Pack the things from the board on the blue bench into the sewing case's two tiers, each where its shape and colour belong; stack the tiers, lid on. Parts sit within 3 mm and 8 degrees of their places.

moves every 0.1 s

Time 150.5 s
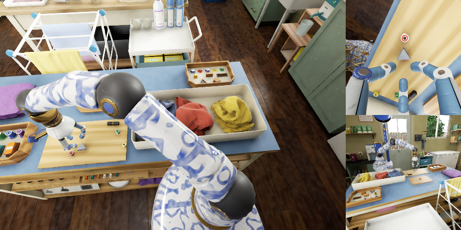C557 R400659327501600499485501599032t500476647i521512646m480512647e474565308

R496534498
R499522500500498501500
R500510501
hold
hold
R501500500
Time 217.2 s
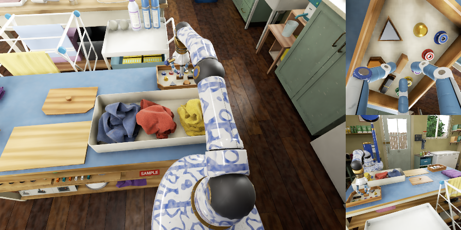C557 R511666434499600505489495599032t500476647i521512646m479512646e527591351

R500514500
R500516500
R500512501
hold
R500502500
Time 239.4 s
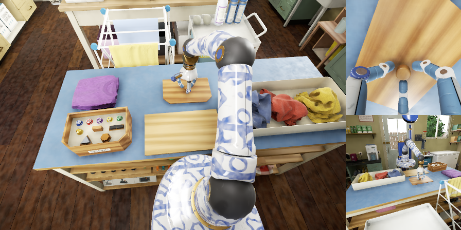C557 R520673410500600500492500600039t500473647i524513646m476513647e539568343

Rt500505500i496498500m504498500
hold
Rt500505500i496498500m504498500
Rt500505500i496498500m504498500
Rt500505500i496498500m504498500
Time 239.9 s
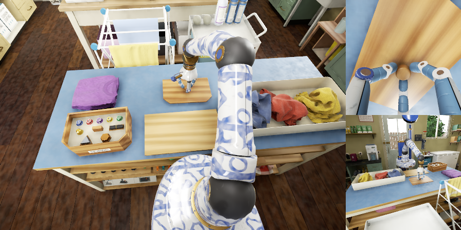C557 R520673410500600500493500600027t500479647i519511646m481511647e539568343

Rt500501500i496498500m504498500
Ri501500500m504498500
Rt500505498i495497498m505497498
Rt500515494i485491492m514492492
Rt500518492i480489489m518489489
Rt500516492i481489489
hold
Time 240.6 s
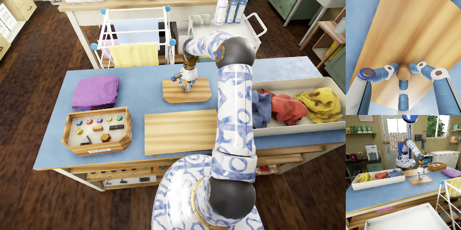C557 R520673410500600500492500600021t500482646i517510646m484509646e539568343

hold
R500487500
R500473500
R500455500i480487488m519489488
R499443499
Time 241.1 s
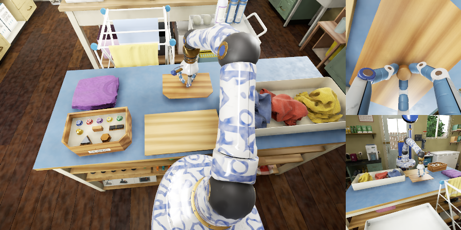C557 R520660411500600501493499600021t500482646i517510646m484509646e539563340

R494438496t500517491i478486486m521488486
R487442490t500520490i476485484m523486485
R470458479499499500500t500521489i474484483m524486484
R455476469
R447489463t500520489
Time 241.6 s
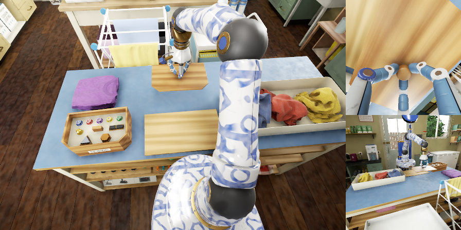C557 R506638401500600501492499600021t500483646i517510646m485509646e534550330

R446495462500499500500
R446498462500498500500
R445499462e482491488
R445499462499499501500
R446499461499498501500
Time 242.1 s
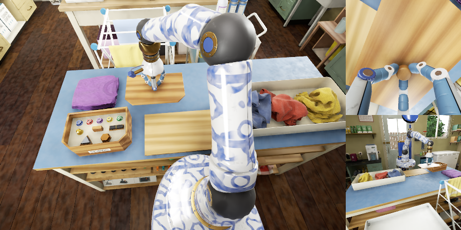C557 R478638382500600501490499599021t500482646i516510646m485509646e524544322

R446499461
R446499462500498500500
R446499462
R446499462500499501500
R446499462500499501500
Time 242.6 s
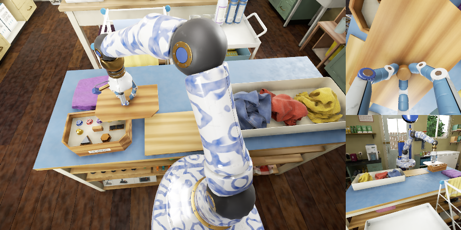C557 R450638362500600501487499599021t500482646i516510646m485509646e511543317

R447500463499498501500
R446501463
R448504463500499500500
R454509467
R463514474500499501500
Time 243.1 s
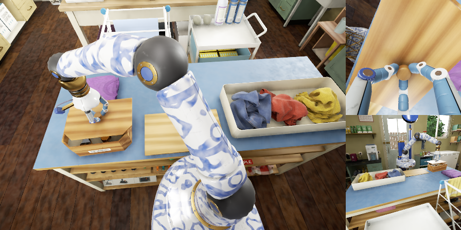C557 R423641344501600501485499599021t500482646i516510646m485509646e494549314

R477516484
R490514493
R498508498
hold
hold
hold
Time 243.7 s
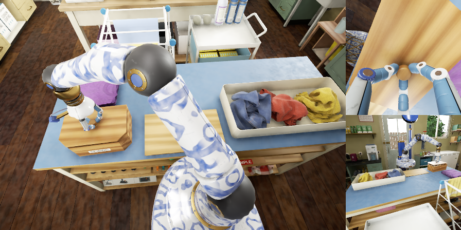C557 R419646341499600501484499599021t500482646i516510646m485509646e489553313

hold
R500500501500499500500
R500501502
R501502502500499501500i475483482
R501503501
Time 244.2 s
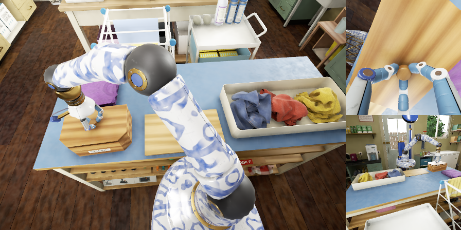C557 R419647342499600500483499599021t500482646i517510646m485509646e489553314

R501503500
R500504500
R500504500
R500504500
R501504500e500503504
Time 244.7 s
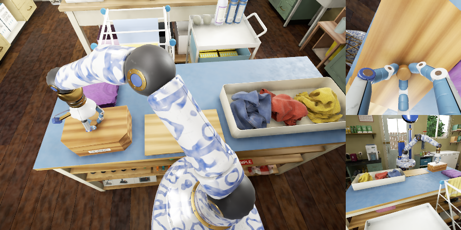C557 R419650342499600501483499599021t500482646i517510646m485509646e489554315

R501503500
hold
hold
R500499500
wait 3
R500500500t501517491i478485486m521489487
Rt500507497i490494495m509495496
Rt500499500i500500501m500500501
Rt500499500i501501500m499501500
Rt500499500i501501500m499501500
Rt500498499i502501499m499501499
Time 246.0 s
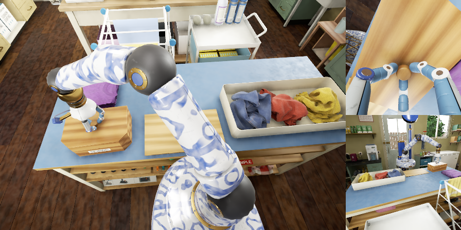C557 R419650342499600501483499599026t500480647i519511647m482510647e489554315

Rt500495499i504502499m497502499
Rt500490500i508504500m491505500
Ri506503500
Rm494503501
Rt500499500
hold
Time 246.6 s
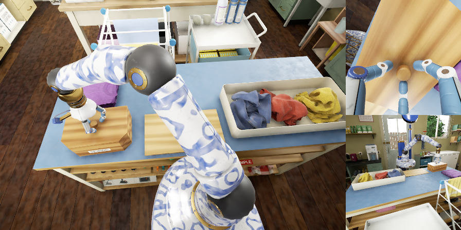C557 R419650342499600501483499599044t500470646i525515646m474515647e489554315

R501500500
R501492500500499500500
R501479499500496500500
R501465491500484500500
R502457482500469499500
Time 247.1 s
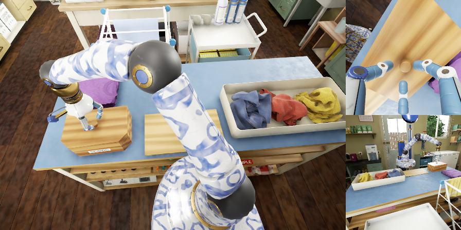C557 R419640340498600500468499595044t500470646i526515646m474515647e491551314

R504460470501459499500
R506468461500454499500
R507477456500456499500
R507483456500460499500
R505488465500471499500
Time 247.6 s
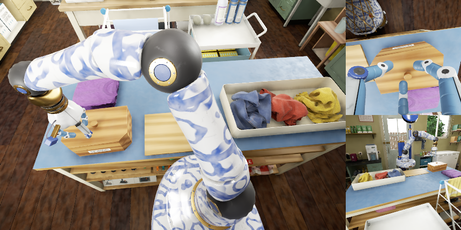C557 R422627320499600501412499548044t500470646i526515646m474515647e499542307

R504492475500482499500
R502496487499492499500
R501499495
R500500500499500500500
R500500500
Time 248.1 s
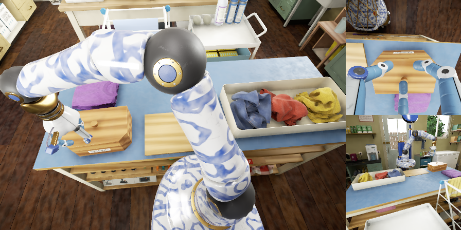C557 R423625315500600500407500538044t500470646i526515646m474515647e500540304

hold
hold
hold
hold
hold
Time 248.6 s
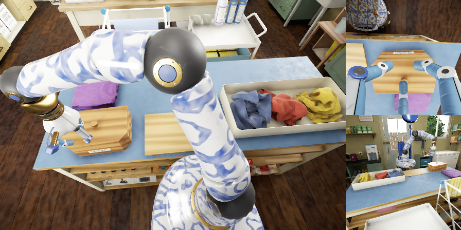C557 R423625315500600500407500538044t500470646i526515646m474515647e500540305

hold
hold
hold
hold
hold
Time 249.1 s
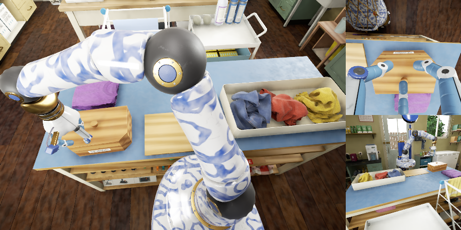C557 R423625315500600500407500538044t500470646i526515646m474515647e500540305

done
